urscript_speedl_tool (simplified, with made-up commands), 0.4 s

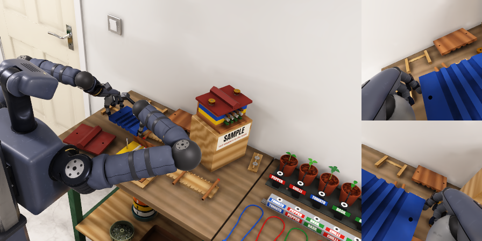R -69 1007 1253, -21 96 17, 62 0 79, 48, tips 15 4 124, 14 90 125, 6 43 74, -9 40 66, -21 39 59. L -209 1006 1355, 23 96 -14, -53 0 -85, 33, tips 6 -14 124, 14 -80 125, 7 -43 71, -10 -41 63, -21 -39 57. Base. Camera 1153, 4 61 79, 100 -7 0

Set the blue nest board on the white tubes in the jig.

right: speedl(in_tool([-0.157, -0.099, -0.071, 0.00, 0.00, 0.00]), a=5)
right: rq_move(133)
right: set_thumb([-0.001, 0.001, 0.003])
right: set_index([0.000, 0.000, 0.000])
right: set_middle([0.000, 0.000, 0.000])
right: set_ring([0.000, 0.000, 0.000])
right: set_little([0.000, 0.000, 0.000])
left: speedl(in_tool([0.161, 0.117, 0.020, 0.00, 0.00, 0.00]), a=5)
left: rq_move(148)
left: set_thumb([-0.001, 0.020, 0.000])
left: set_index([-0.001, -0.019, 0.000])
left: set_middle([0.000, 0.000, -0.007])
left: set_ring([0.000, -0.002, -0.006])
left: set_little([0.000, 0.001, -0.003])
set_base([0.000, 0.000, 0.000])
